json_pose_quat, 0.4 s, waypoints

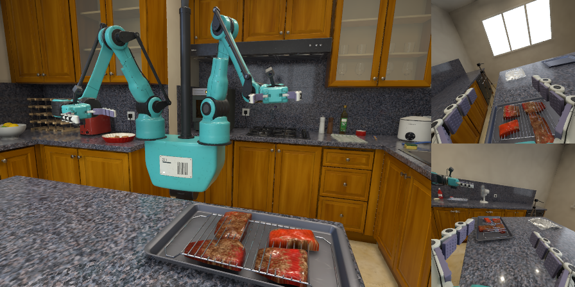R 518 -75 304, 32 94 -7, 94 -33 -9, 116. L 436 487 373, 100 6 -7, 5 -100 -7, 116. Camera 1204 549 382, -94 -29 -19, -30 95 1
{"right": {"position": [0.518, -0.075, 0.304], "rotation": [0.422, -0.613, -0.399, -0.536], "gripper": 0.116}, "left": {"position": [0.436, 0.487, 0.373], "rotation": [0.045, -0.732, 0.006, -0.680], "gripper": 0.116}}

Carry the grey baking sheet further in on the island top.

{"right": {"position": [0.517, -0.056, 0.297], "rotation": [0.400, -0.604, -0.438, -0.533], "gripper": 0.076}, "left": {"position": [0.443, 0.499, 0.364], "gripper": 0.076}}
